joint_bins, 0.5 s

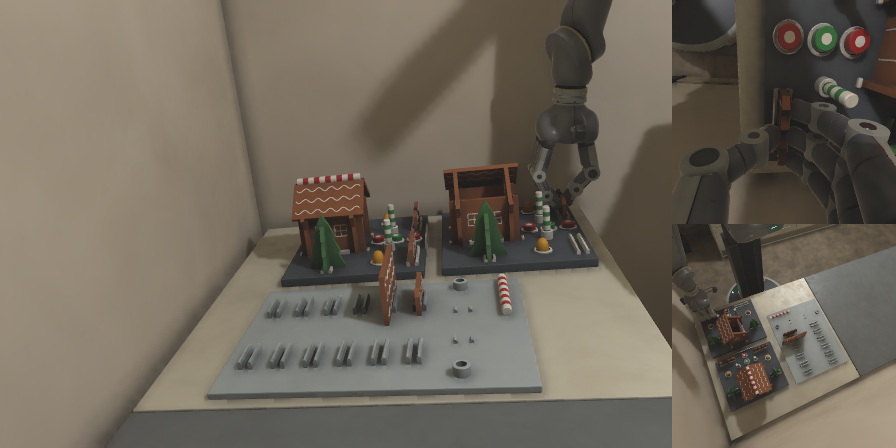R joints 67 40 8 119 -3 20 -62, 322 -397 54, 12 -1 -99, 99 -9 12, 2, tips 0 -15 175, 30 11 178, 0 11 178, -30 11 178. Torso joints 884. Base. Camera 650 856 446, 9 -95 -30, -99 -5 -13

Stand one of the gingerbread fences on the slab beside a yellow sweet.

128 128 128 128 128 128 128 18 128 118 131 128 134 129 128 136 129 128 135 129 128 128 128 128
